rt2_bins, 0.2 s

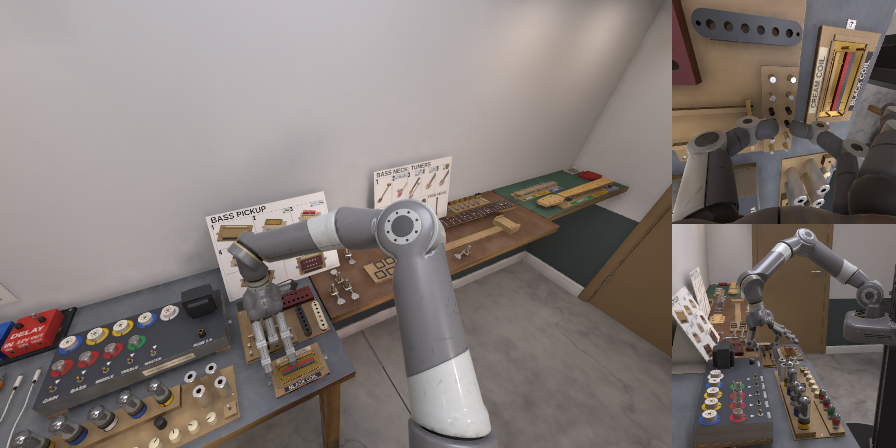R 464 317 43, -22 -9 -97, -90 -37 24, 12, tips 0 -19 158, 30 123 158, 0 17 160, -30 123 159. Base. Camera 28 153 745, 81 -4 -58, -5 -100 0

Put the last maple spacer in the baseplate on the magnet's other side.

0 144 149 127 123 137 128 234 128 128 128 128 129 128 128 128 128 128 128 128 128 128 128
